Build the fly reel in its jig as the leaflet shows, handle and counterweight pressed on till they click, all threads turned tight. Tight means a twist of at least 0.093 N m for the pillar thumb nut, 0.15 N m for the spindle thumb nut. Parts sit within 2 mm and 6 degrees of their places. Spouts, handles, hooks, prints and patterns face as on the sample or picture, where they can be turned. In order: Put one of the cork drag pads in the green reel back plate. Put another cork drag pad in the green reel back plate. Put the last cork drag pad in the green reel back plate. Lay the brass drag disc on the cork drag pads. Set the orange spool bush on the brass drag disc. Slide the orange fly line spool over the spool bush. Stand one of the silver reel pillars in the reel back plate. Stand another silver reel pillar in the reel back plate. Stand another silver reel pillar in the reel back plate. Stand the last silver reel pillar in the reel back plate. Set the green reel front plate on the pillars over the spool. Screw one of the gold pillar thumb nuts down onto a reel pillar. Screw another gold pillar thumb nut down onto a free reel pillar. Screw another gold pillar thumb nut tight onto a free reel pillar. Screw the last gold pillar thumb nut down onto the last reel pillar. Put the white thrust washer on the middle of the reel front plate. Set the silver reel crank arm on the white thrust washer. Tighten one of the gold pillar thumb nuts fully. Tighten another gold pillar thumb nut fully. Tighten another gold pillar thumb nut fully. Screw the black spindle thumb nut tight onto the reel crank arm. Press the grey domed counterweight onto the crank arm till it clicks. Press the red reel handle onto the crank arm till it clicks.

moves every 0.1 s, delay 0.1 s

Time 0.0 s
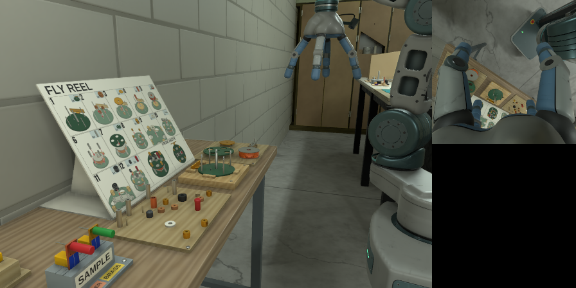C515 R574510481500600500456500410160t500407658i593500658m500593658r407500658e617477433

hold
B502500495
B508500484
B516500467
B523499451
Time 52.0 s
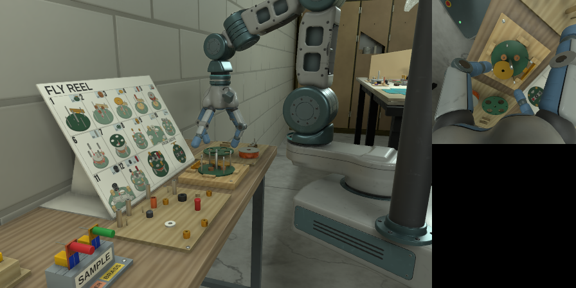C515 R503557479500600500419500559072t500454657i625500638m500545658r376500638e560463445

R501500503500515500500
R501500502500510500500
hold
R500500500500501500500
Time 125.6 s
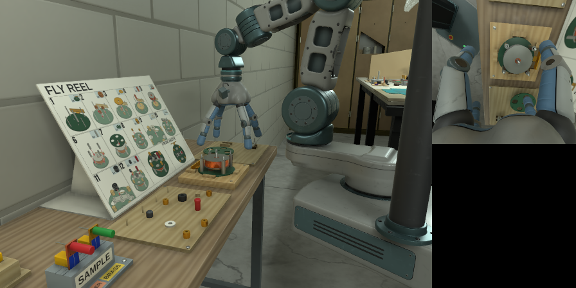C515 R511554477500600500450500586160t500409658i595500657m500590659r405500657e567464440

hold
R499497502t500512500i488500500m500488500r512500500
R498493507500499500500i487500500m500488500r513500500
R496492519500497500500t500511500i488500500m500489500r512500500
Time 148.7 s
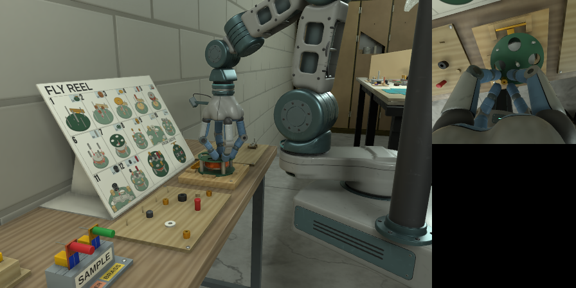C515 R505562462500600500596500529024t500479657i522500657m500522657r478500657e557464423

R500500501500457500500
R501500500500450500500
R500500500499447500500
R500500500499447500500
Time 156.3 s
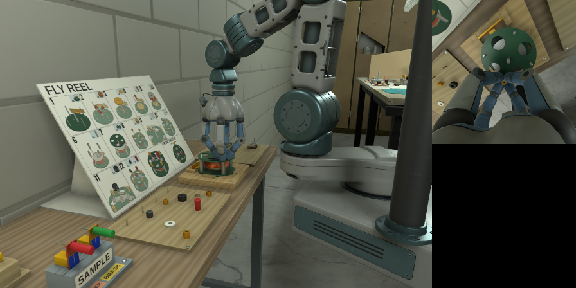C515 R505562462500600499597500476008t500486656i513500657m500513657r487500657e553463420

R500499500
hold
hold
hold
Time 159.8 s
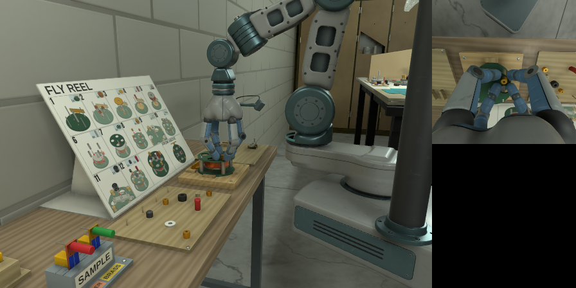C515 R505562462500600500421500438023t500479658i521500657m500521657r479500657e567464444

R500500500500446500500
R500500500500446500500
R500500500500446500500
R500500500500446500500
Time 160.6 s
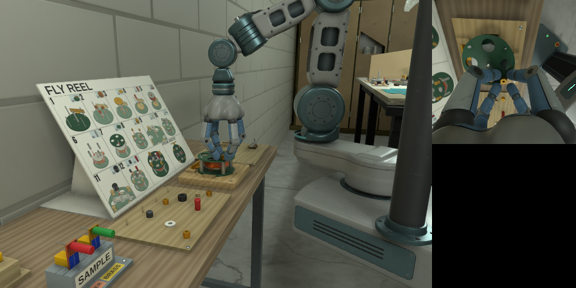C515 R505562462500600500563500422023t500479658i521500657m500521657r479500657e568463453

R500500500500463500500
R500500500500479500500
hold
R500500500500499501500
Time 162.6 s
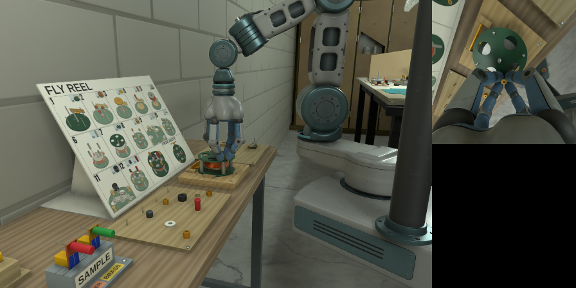C515 R505562462500600500586500449011t500485658i515500658m500515658r485500658e569463455

Rt500505498i496500498m500495497r505500497
Rt500510496i491500495m500490494r511500494
Rt500510496i491500494m500488494r513500494
R500500500500507500500
R500500500500518500500i491500495
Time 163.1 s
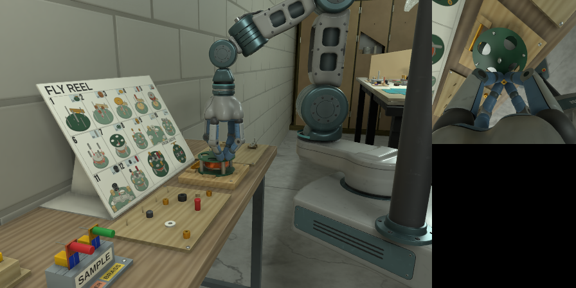C515 R505562462500600500585500448009t500486657i514500657m500514657r486500657e569463454

R500500500500532500500
R500500500500545500500i490500495m500488494e499501490
R500500500500552500500t500509496i488500494m500486493r513500493
R500499500500554499500t500510495i487500493m500485492r515500492
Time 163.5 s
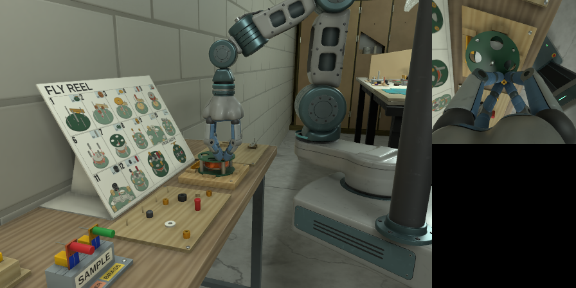C515 R505562462500600500548500412009t500486657i514500657m500514657r486500657e568463451

R501500500500555499500t500511495i486500493m500484492
R500500500500555500500
R500499500500555500500
R500500500500555500500i486500492
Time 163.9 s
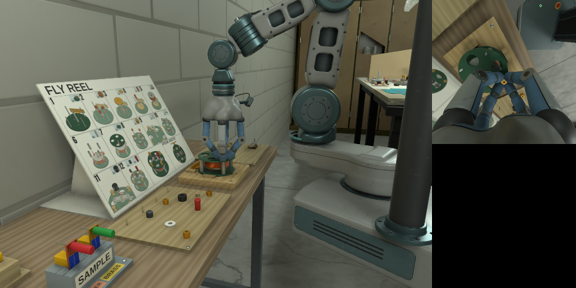C515 R505562462500600500470500405008t500487658i514500657m500514658r486500657e567464447

R500500500500555500500
R500499500500555500500
R500500500500554500500
R500500500500554500500
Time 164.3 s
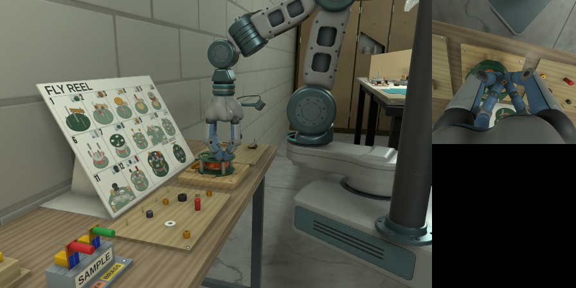C515 R505562462500600500410500456008t500487658i514500657m500514658r486500657e566464442

R500499500500555500500
R500500500500555500500
R500500500500555500500e492500483
R500499500500555500500
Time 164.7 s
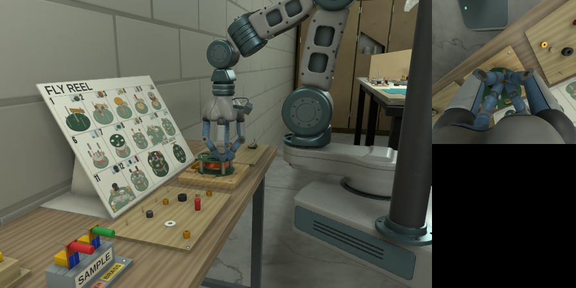C515 R505562462500600500406500534008t500487658i514500657m500514658r486500657e564464436

R500499500500555500500
R500500500500554500500
R500500500500554500500
R500499500500555500500
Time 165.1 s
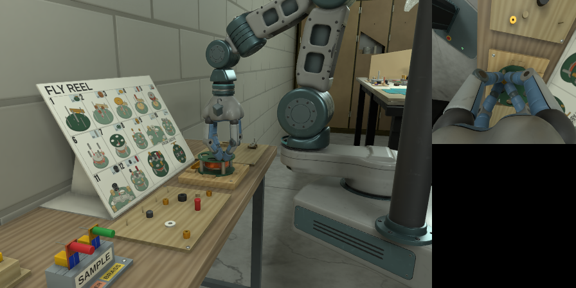C515 R505562462500600500459500591008t500487658i514500657m500514658r486500657e561464430

R500499500500555500500
R500500500500555500500
R500500500500555500500
R500499500500554500500
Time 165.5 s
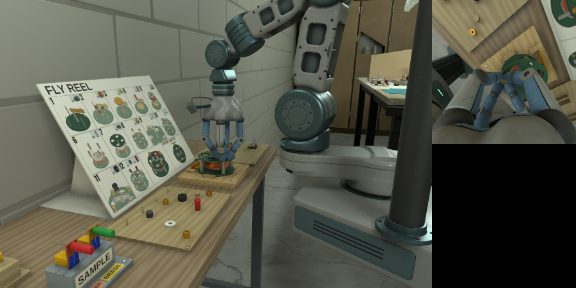C515 R505562462500600500537500593008t500487658i514500657m500514658r486500657e557464425

R500499500501554500500
R500500500501555500500
R500500500500555500500
R500499501500555500500
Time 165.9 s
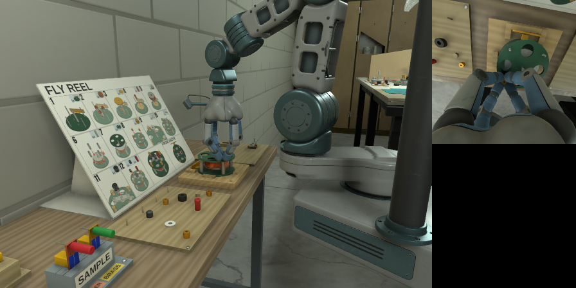C515 R505562462500600500593500538008t500487658i514500657m500514658r486500657e554463421

R501499500500551500500
R500500500501543500500
R500499500501529500500
R500499500500514500500
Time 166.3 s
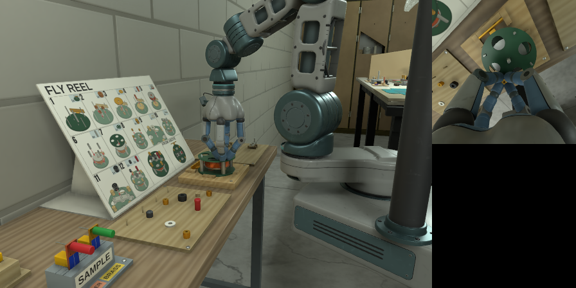C515 R505562462500600500596500471008t500487658i514500657m500514658r486500657e552463419

Rt500509496i488500494m499486493r513500493
Rt500507496i491500495m499488493r511500494
hold
Rm499488494
R500500500500499500500t500506497i493500496m500491495r508500496
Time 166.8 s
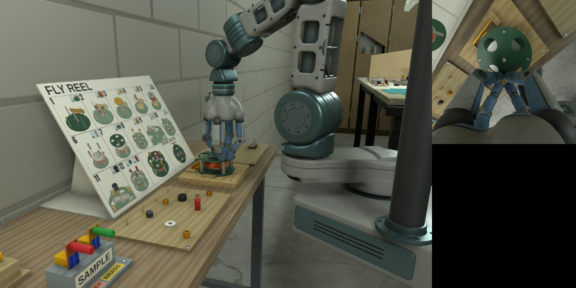C515 R505562462500600500593500464009t500486657i514500657m500514657r486500657e552463419

R500499500500496500500t500502500i497500499m500497499r503500499
R500498500500492500500t500499500i501500500m500501500r499500500
R500499500500483500500t500497500i503500500m500503500r497500500
R500499500500473500500t500495500i505500500m500505500r495500500
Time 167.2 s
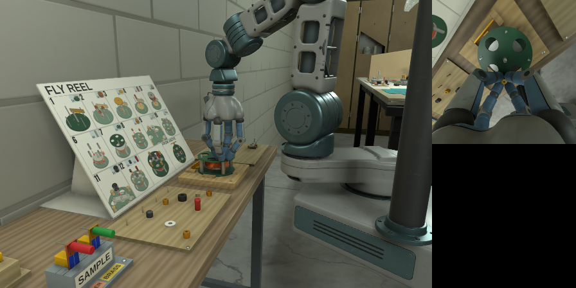C515 R505562462500600500596500473011t500485658i516500657m500516658r485500658e553463419

R500499500500461500500t500493499i507500500m500507499r493500499
R501500501500451500500t500495500i504500501m500505500r495500500
R501501500500447500500i502500500
R500500500500446500500
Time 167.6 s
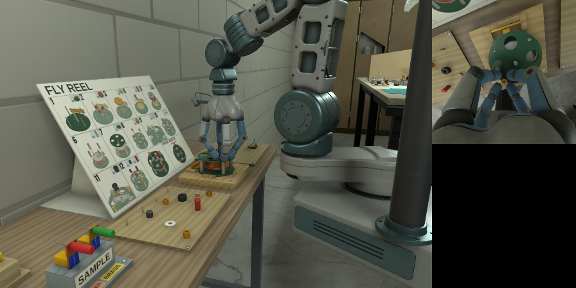C515 R505562462500600500595500533024t500479657i521500658m500522658r479500658e555463421

R500500500500446500500
R500500500500446500500
R500500500500446500500
R500500500500446500500
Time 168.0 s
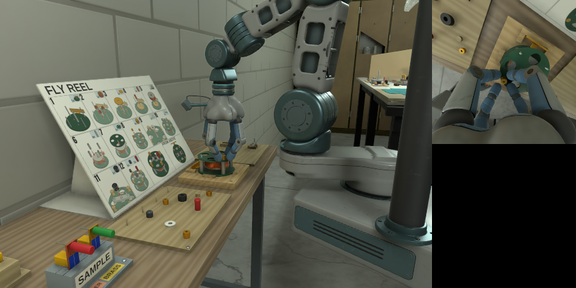C515 R505562462500600500543500590024t500478658i521500657m500522658r479500658e558464425

R501500501500446500500
R500500501500446500500
R500500500499446499500
R500500500500446499500
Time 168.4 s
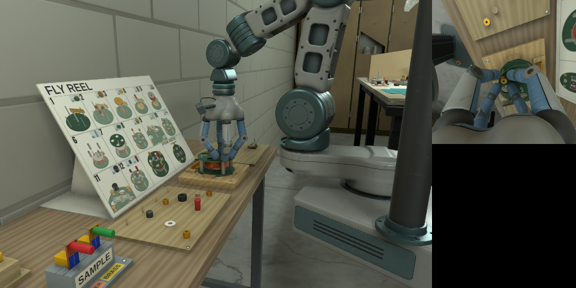C515 R505562462500600500466499594024t500478658i521500657m500522658r479500658e561464430

R500500500500446500500
R501500500500446500500
R500500500499446500500
R500500500499446500500
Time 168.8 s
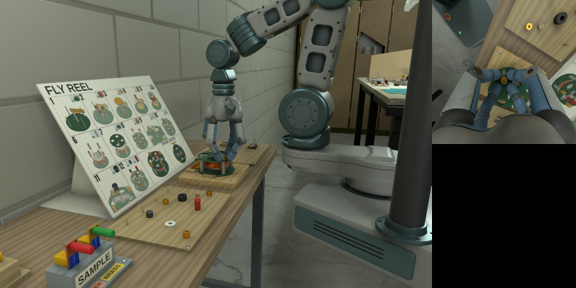C515 R505562462500600501409500541024t500478658i521500657m500522658r479500658e564464436

R500500500500446500500
R500500500500446500500
R500500500500446500500
R500500501500446500500
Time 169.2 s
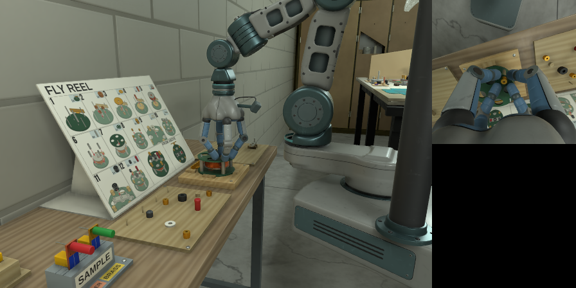C515 R505562462500600500407500464024t500478658i521500657m500522658r479500658e566464442

R500500501500446500500
R500500500500446500500
R500500500500446500500
R500500500500446500500
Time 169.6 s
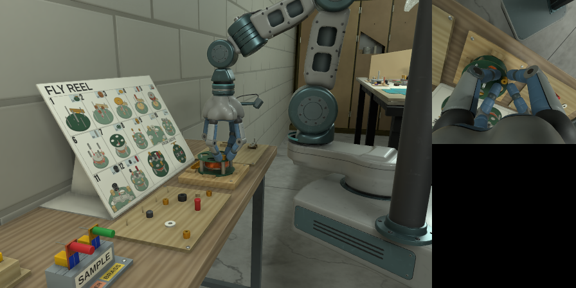C515 R505562462500600500461500408024t500478658i521500657m500522658r479500658e567464448

R500500500500446500500
R500500500500446500500
R500500500500446500500
R500500500500447500500
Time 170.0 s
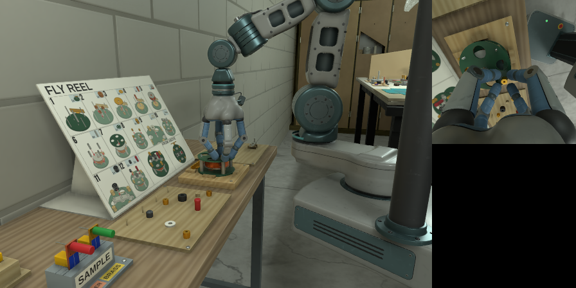C515 R505562462500600500538500407024t500478658i521500657m500522658r479500658e568463452

R500499500499454500500
R501500500499463500500
R501500500500479500500
hold
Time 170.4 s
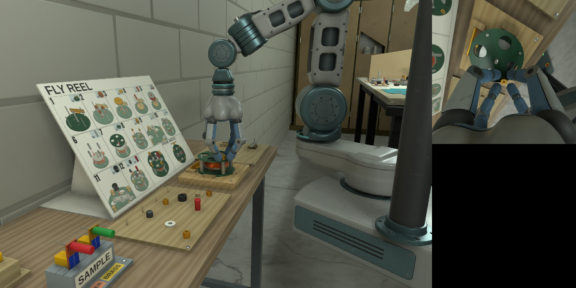C515 R505562462500600500584499447024t500478658i521500657m500522658r479500658e568463454

R499500500500499500500
hold
hold
Rt500506500i496500500m500495500r505500500
